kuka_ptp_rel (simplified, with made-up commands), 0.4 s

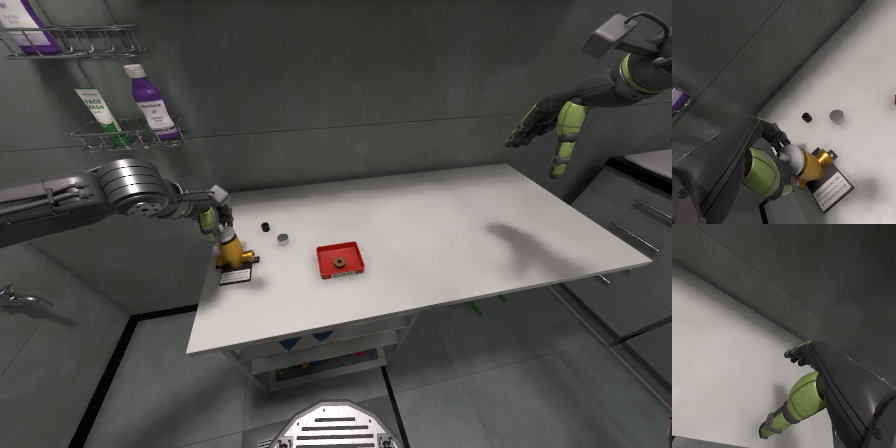R joints 100 66 -59 99 -99 98 -151, 474 -364 306, 0 0 -100, 100 0 0, 96, tips 15 -12 123, 21 106 124, 4 106 125, -13 107 122, -28 104 102. L joints 115 65 -113 121 67 -65 62, 477 259 119, 0 1 -100, -100 1 0, 40, tips 15 -18 124, 24 -74 125, 6 -72 125, -10 -43 55, -22 -42 51. Torso joints 306. Camera 104 -2 495, 72 -1 -69, -2 -100 0

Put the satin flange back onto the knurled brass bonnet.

L: PTP_REL {A1 -1.13, A2 -0.06, A3 -0.33, A4 0.14, A5 -1.43, A6 0.70, A7 0.83}
L: GRIP(25.3)
